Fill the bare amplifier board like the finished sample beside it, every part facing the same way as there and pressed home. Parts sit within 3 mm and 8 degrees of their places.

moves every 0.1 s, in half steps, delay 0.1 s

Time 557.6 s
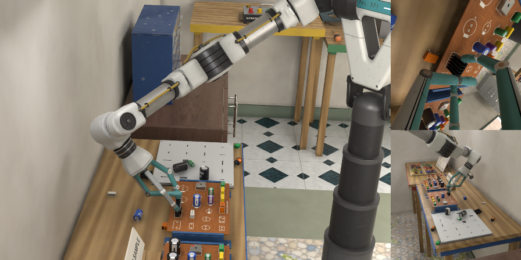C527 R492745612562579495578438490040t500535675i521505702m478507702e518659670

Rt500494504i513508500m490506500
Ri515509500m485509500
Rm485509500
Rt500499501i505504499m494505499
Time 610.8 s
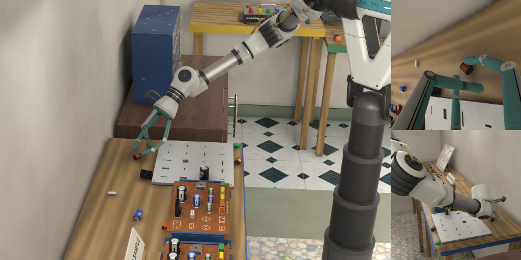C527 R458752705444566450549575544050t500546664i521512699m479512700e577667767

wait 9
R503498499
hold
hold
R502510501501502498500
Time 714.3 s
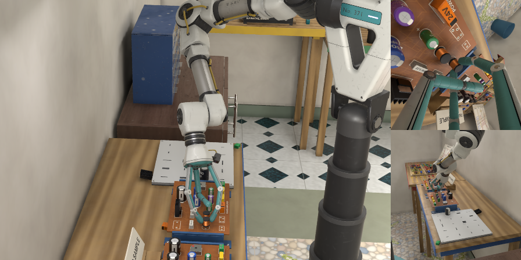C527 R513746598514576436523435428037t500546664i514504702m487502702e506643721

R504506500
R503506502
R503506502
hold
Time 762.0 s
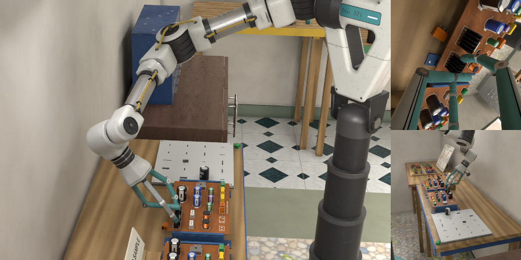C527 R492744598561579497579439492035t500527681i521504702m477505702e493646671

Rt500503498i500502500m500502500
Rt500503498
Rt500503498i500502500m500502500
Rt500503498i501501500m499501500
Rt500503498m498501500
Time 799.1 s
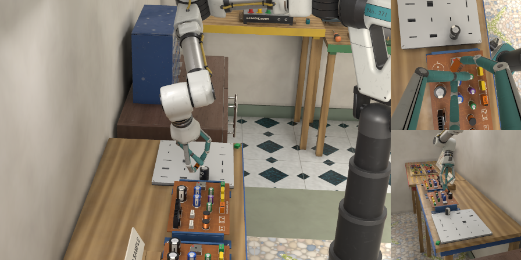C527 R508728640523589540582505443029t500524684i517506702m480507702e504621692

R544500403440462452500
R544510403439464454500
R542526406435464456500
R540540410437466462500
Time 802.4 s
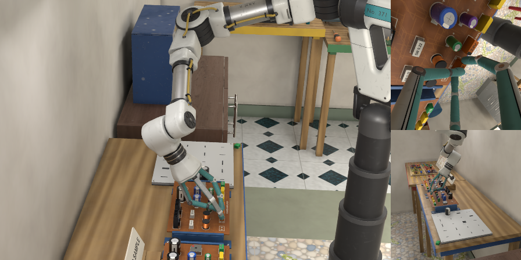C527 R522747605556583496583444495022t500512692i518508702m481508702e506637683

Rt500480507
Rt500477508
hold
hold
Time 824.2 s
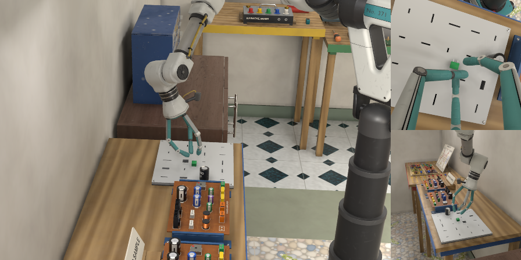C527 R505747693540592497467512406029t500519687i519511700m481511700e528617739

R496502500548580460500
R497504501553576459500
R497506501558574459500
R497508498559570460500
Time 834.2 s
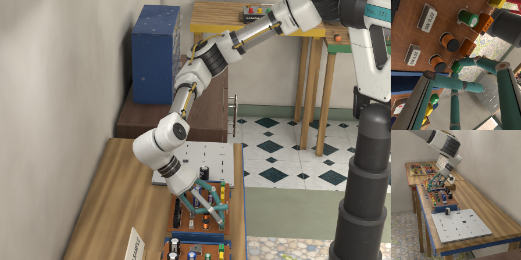C527 R523748595564577495577436496038t500546664i514505698m486506697e515660676

R503500490
hold
hold
R502500501500500500500
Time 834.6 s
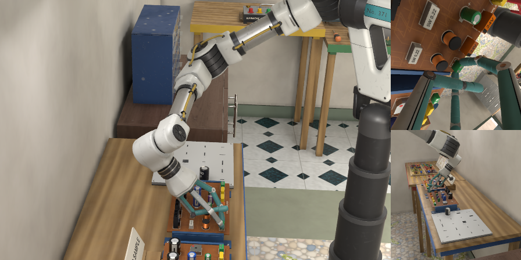C527 R523749594564577495577436496038t500546664i515506698m487506697e515660675

R502500505e497494501
R502502505
hold
R503502502
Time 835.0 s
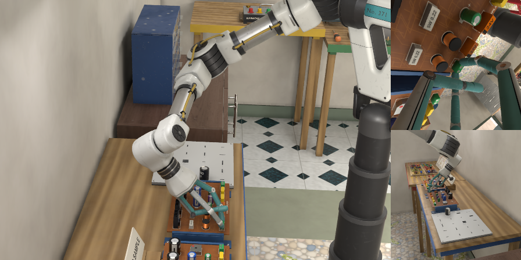C527 R523749595564577495577436496038t500546664i515506698m487506697e515659675

hold
hold
R503504502
R502508501
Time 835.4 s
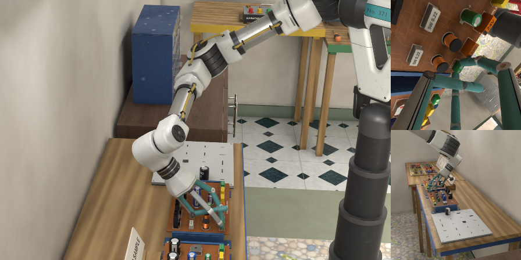C527 R523749595564577495577436496038t500546664i515506698m487507697e515659675

R502510501
R504510500
R504508500
hold
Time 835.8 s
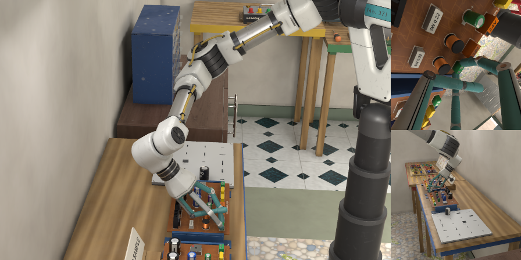C527 R523750595564577495577436496039t500546664i514507698m487507697e515660675

R503504502
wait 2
R506498501
R509492500
hold
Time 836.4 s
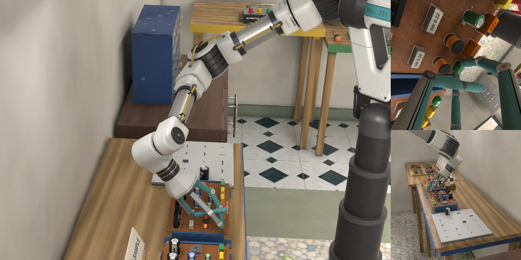C527 R523750595564577495577436496039t500546664i514507698m486507697e515660674

R508494502
hold
hold
hold
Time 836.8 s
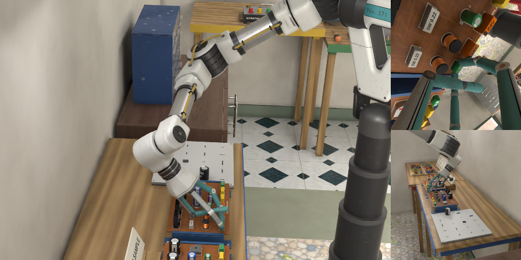C527 R523750595564577495577436496037t500546664i513505698m485505697e515660675

hold
Ri491499498m510499497
hold
hold
Ri501501500m499501500
hold
Rm499502500
Ri500502500
Rm500502500
Ri501502500m499502500
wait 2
Ri501502500m498500500
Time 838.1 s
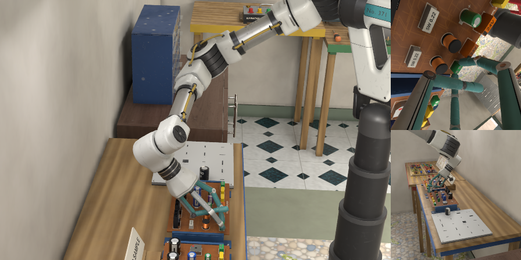C527 R523750595564577495577436496041t500546664i514505697m482508698e515660676

Ri502502500
Rm498500500
Ri503503501
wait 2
R502478508503504502500i503501501
R500462521509510505500i503500501
R498450545518524513500i503499501
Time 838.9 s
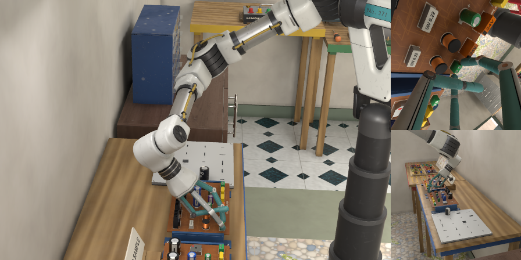C527 R524749595564577496577436495044t500546664i516507698m480508698e515659676

R498450568529538518500i501500500m500502501
R498454593536552525500i499502501m501502501
R497460611540560527500m502502501
R495470623537564528500m501501501
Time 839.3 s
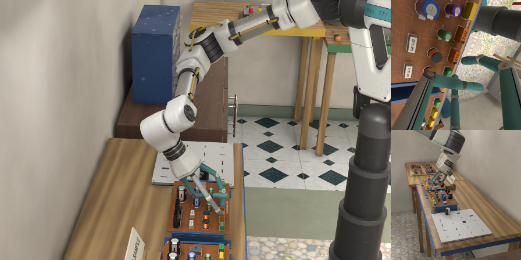C527 R522742605555584496580446472046t500546664i518508699m480510698e513653691

R494478628534564529500i500501500
R492482631533566528500i500501500
R494486632530566528500
R494490632525568528500
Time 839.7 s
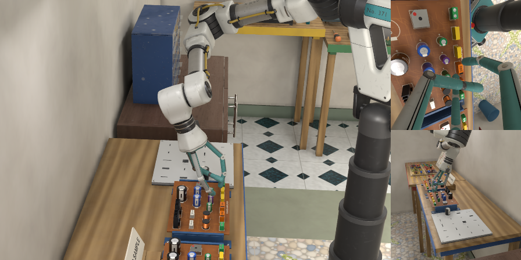C527 R519738627538593497569470434046t500546664i518510699m481511699e516641713

R495496631523568529500
R493500630520572530500
R495504623515572529500
R495508610511568529500
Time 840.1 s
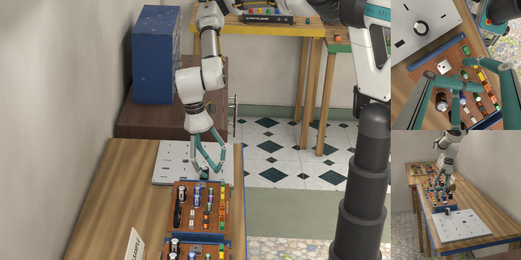C527 R516738650520598498539490409046t500546664i517510699m481511699e523628731

R499512591508562527500
R501518567504548521500
R501522547503534515500
R501518526502520508500
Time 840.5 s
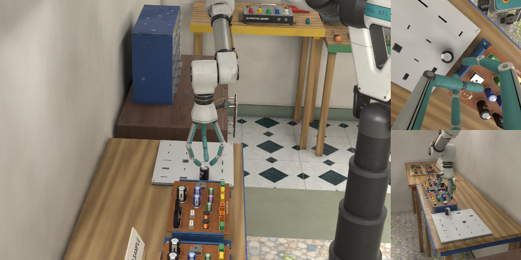C527 R514741666504600499504499400046t500546664i517510699m481511699e529616740

hold
hold
hold
hold
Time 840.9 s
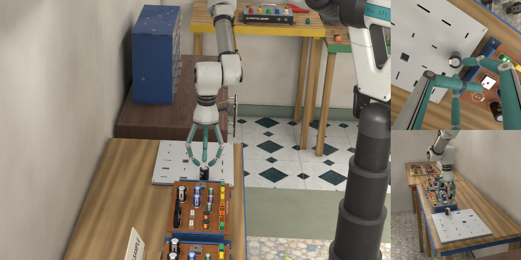C527 R514743670500600500495500400046t500546664i517510699m481511699e530615741

Rt500497503i502501500m498502500
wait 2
Rt500497503i502501500m498501500
Rm498501500
Rt500497503i502501500m498501500
Rt500497503i502501500m498501500
Ri502501500m498501500
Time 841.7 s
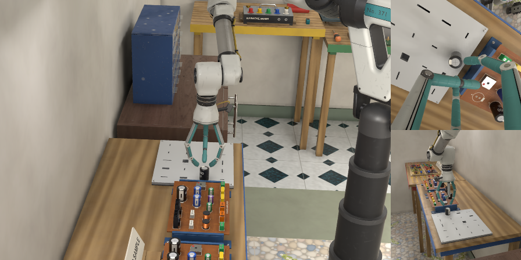C527 R514743670500600500495500400048t500540670i521512700m477513699e530615741

Rt500497503i502501500m498501500
Rt500497502i502501500m498501500
Rt500497502i502501500m498501500
Rt500497502i502501500m498501500
Rt500497502i502501500m498501500
Rt500497502i502501500m498501500
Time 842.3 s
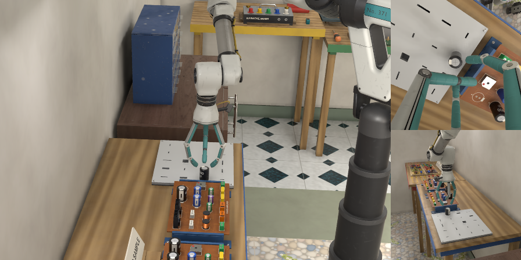C527 R514743670500600500495500400049t500535674i524514700m474515700e530615741

Rt500497502i502501500m498501500
Rt500497502i502501500m498501500
Rt500497502i502501500m498501500
Rt500497502i502501500m498501500
Rt500497502i502501500m498501500
Rt500497502i502501500m498501500
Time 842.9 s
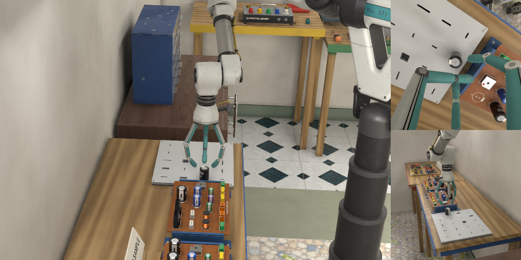C527 R514743670500600500495500400051t500528678i528516700m470517700e530615741

Rt500497502i502501500m498501500
Rt500497502i502501500m498501500
Rt500497502i502501500m498501500
Rt500497502i502501500
Rt500497502i502501500
Rt500497502i502501500
Rt500497502
Rt500497502i501501500
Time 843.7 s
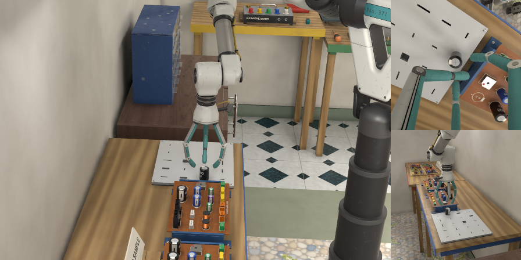C527 R514743670500600500495500400051t500520683i532518700m467519699e530615741

Rt500501501
Rt500497502
Rt500497502
hold
Rt500497502
Rt500497502
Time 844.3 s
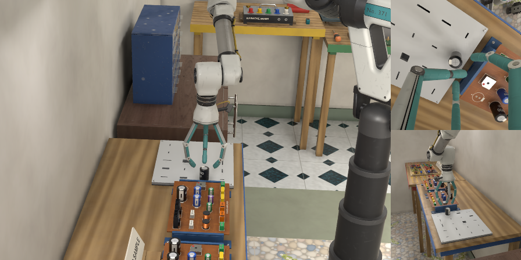C527 R514743670500600500495500400048t500515687i533519700m467519699e530615741

Rt500497502
Rt500497502
Rt500497502
Rt500497502
Rt500497502
Rt500497502
Rt500497502
Rt500496502
hold
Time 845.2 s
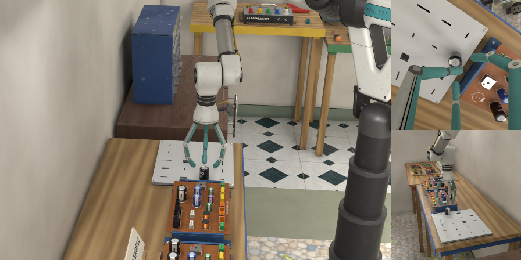C527 R514743670500600500495500400043t500508692i533519700m467519699e530615741

Rt500496502
Rt500496502
hold
Rt500496501
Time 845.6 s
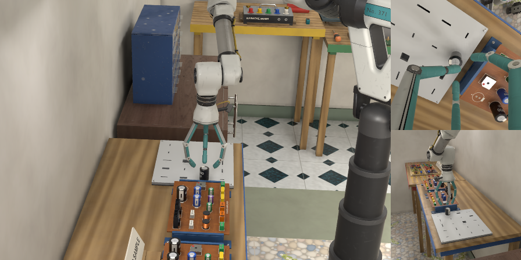C527 R514743670500600500495500400040t500503695i533519700m467519699e530615741

Rt500497501
Rt500497501
Rt500497501
Rt500497501
Rt500497501
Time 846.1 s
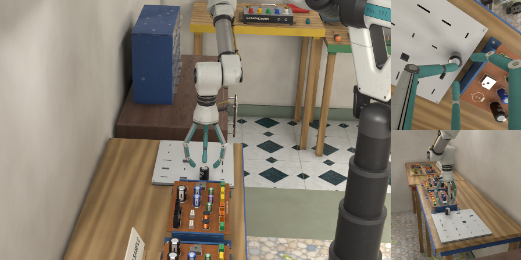C527 R514743670500600500495500400039t500498696i533519700m467519699e530615741

Rt500497501
hold
Rt500498500
Rt500498500
Rt500498500
Rt500497501
hold
Rt500497500
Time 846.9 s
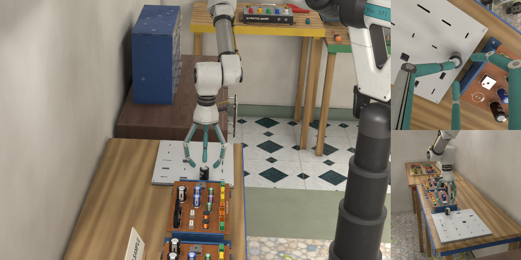C527 R514743670500600500495500400044t500491698i533519700m467519699e530615741

Rt500498500
Rt500498500
Rt500497501
hold
Rt500498500
Rt500498500
Rt500498500
Rt500497500
hold
Rt500497500
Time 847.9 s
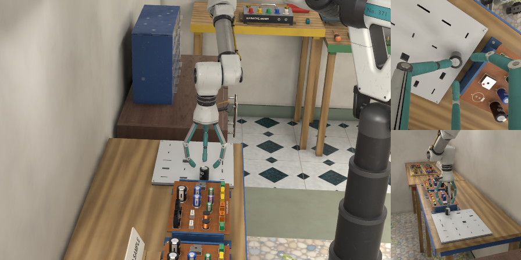C527 R514743670500600500495500400048t500484699i533519700m467519699e530615741

Rt500497501
Rt500497501
R503500499t500483501
R503506499
R503510499t500485500
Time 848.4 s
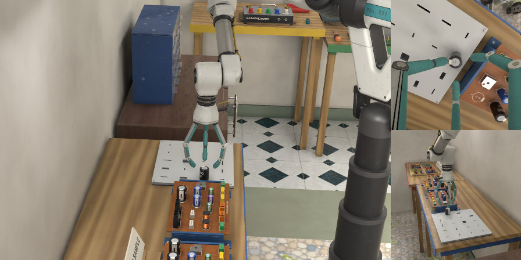C527 R514743670500600500495500400057t500471700i533519700m467519699e530615741

R503514499
R503512499
R504508500
hold
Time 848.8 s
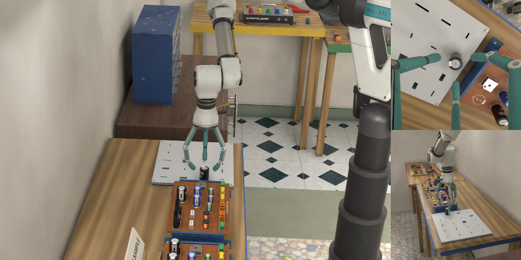C527 R514746670500600500495500400063t500462700i533519700m467519699e530617740

hold
R503498499
hold
R503500499
R504510498
R504524498
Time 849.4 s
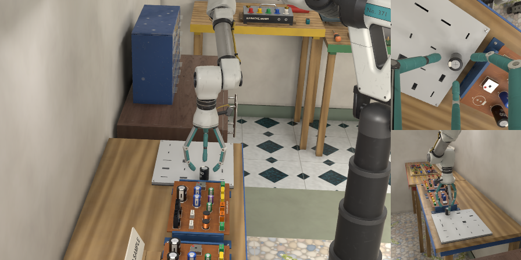C527 R514746670500600500495500400063t500462700i533519700m467519699e530617740

R503536499
R503540499499500502500
R503532499
R504520500
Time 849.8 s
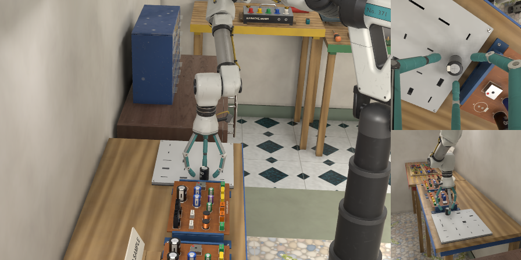C527 R514753670500600500495500400063t500462700i533519700m467519699e529621739

R503508499
hold
hold
hold
Rt500514500i488493500m511493500
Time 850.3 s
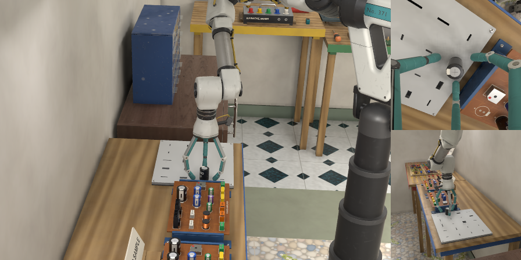C527 R514755670500600500495500400063t500462700i533519700m467519699e529623738

Rt500517500i480488496m520489497
Rt500526494i478487494m522487494
Rt500526492i478487492m522487492
Rt500525491i479488491m521488491
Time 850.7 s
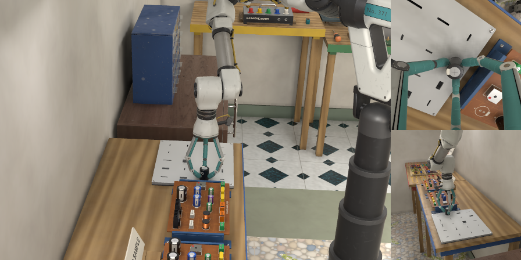C527 R514755670500600500495500400025t500480698i516510697m484509697e529623738

Rt500525491m521488491
Ri480486491m521487491
hold
hold
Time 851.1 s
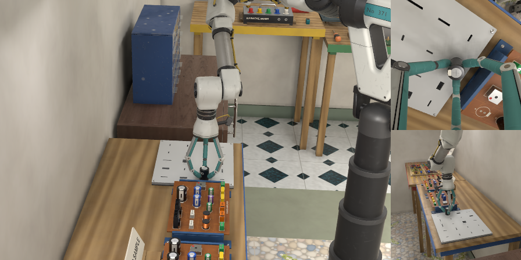C527 R514755670500600500495500400024t500483697i515511697m485510697e529623738

R504492498500500500500i480485491
R504488498
R504486498
R504482498
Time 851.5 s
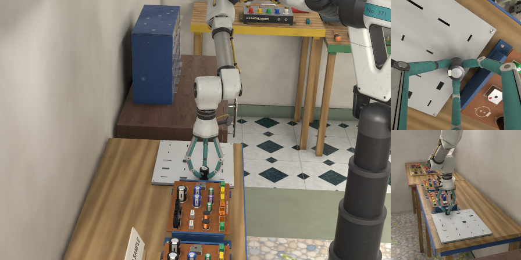C527 R514754670500600500495500400024t500483697i515511697m484510697e529623738

hold
hold
hold
R496484500499500497500
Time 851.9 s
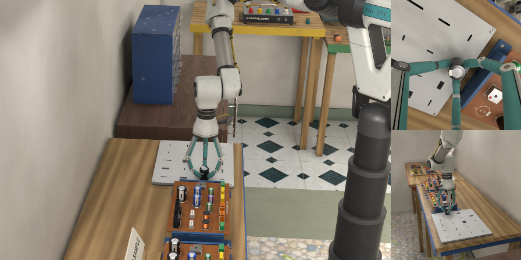C527 R514754670500600500495500400024t500484697i515512697m484510697e529622739

R488486500499500493500
R481486501499500490500
R477486501499500490500
R479486500499500493500
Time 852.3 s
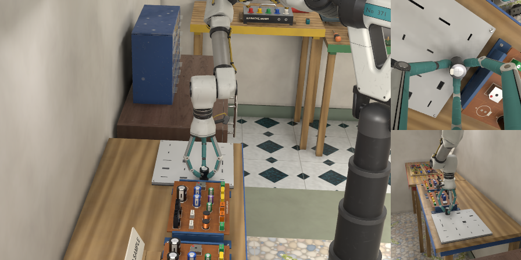C527 R513754670505600500495500400023t500484697i518513698m487510697e528622738

Ri476483489m517487491
Rm517487492
Rm516489492
R488488500
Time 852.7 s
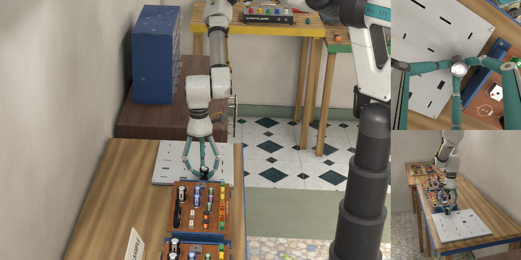C527 R512754670508600500495500400023t500485697i520513699m488508696e528623738

Ri474483488m516490493
hold
hold
R507490499500500509500
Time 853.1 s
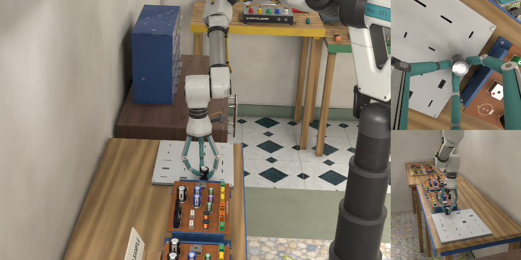C527 R512754670508600500495500400021t500486696i522514700m490505695e528622738

R524490498502500517500
R540490498502500522500
R550490496500500521500
R549492495499500513500i473481488m517494493
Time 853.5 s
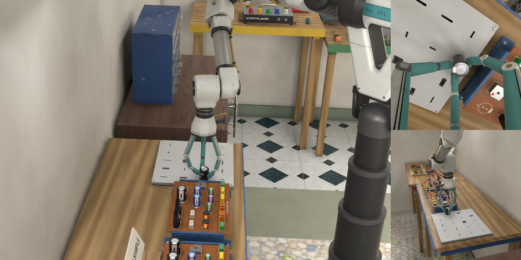C527 R512753671497600501495501400021t500488696i521515700m489504695e529622739

R542492494499500506500m518494493
Ri477480488
Rm522494492
hold
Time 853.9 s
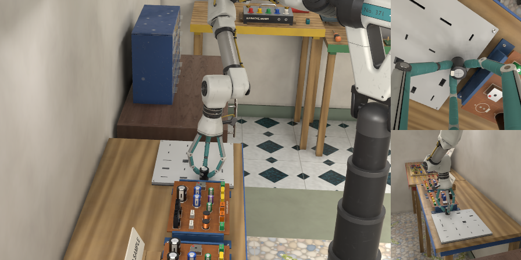C527 R514753671491600501495500400023t500487696i516515698m482504697e529622739

R526494494
hold
hold
R511494497499500490500
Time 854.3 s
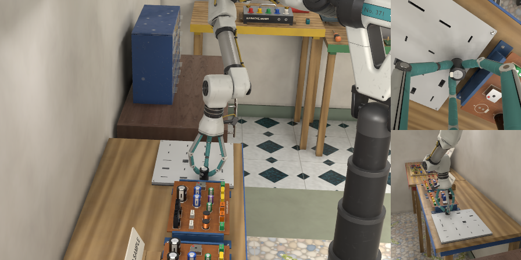C527 R515753671492600501495500400022t500488696i514511697m478504698e529622739

R501490498499500486500
R497488510494500485500
R495488520490500490500
R498488524490500494500i478484489
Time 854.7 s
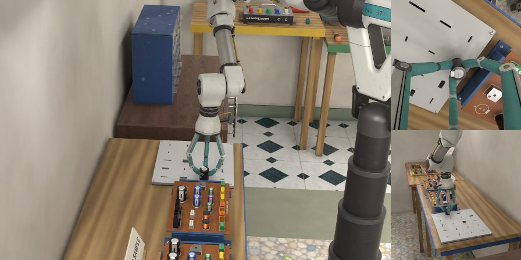C527 R515752671498600499495499400021t500489696i515512697m480505698e529621739

R501490519i477482488m524492491
R500492491507500499500
R501492466519500499500
R499492458519500499500
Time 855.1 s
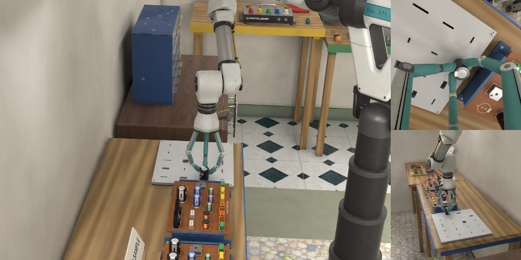C527 R514752672500600498495498400013t500494694i516507697m485500696e530617741

R501492466
R501494494493500501500i477493491m518502495
R503492520480498503500i476493490m518502494
R504492525478498502500i476492490
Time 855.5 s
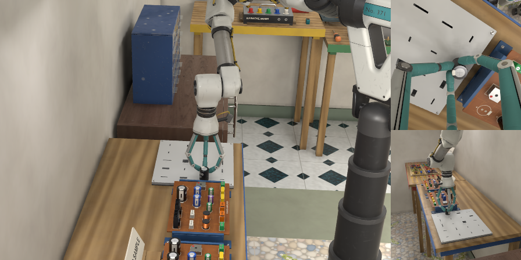C527 R514752671500600503494503400014t500491694i516502696m486496695e528623738

R503492515t500514494i476491489m516502495
R503496483504500500500t500512494i484496493m513499495
R500498459517500498500t500511495i485495493
R501496454517500498500
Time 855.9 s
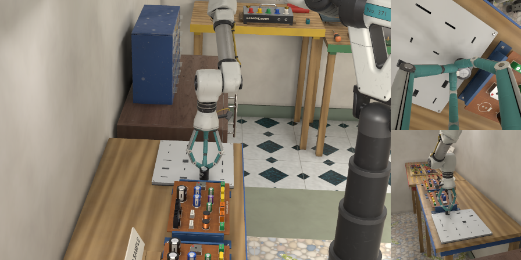C527 R514751673500600498495498400000t500498692i508498692m492497693e530616741

R501498503495500502500
R503498511
hold
Rm512499496
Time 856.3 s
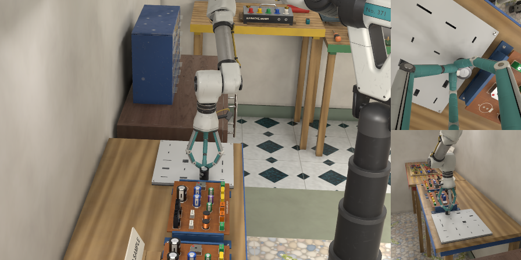C527 R514751673499600499495499400000t500499692i508498692m492498693e530618740

hold
hold
R503500483505500498500
R503500463511500497500
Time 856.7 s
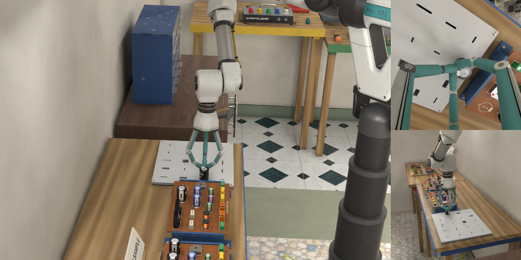C527 R514751673499600498495498400000t500499692i508498692m492498693e530617741

R503498454513500498500
R502498455508498498500
R504498477497498498500
R504498505482498499500
